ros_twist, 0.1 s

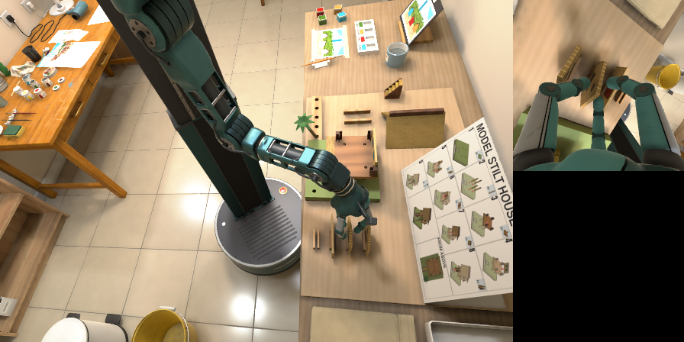R 475 192 109, 29 -19 -94, -55 -84 1, 30, tips 0 -24 152, 20 12 153, -20 12 152. Base. Camera 715 -32 975, -55 8 -83, 45 87 -20

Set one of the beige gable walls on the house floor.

twist: {linear: {x: 0.000, y: 0.000, z: 0.000}, angular: {x: 0.00, y: 0.00, z: 0.00}}
gripper: {position: 0.024}
thumb: {thumb_x: 0.000, thumb_y: 0.025, thumb_z: 0.000}
index: {index_x: -0.025, index_y: -0.013, index_z: 0.000}
middle: {middle_x: 0.020, middle_y: -0.009, middle_z: 0.000}
cmd_vel: {linear: {x: 0.000, y: 0.000}, angular: {z: 0.00}}
